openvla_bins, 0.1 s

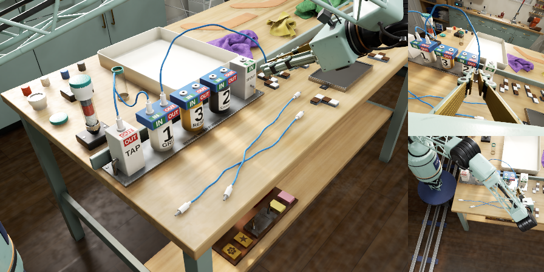R 184 -188 993, -63 14 76, 56 -59 58, 12. Camera 641, -5 -79 -61

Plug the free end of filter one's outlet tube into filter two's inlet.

115 122 125 134 127 144 10
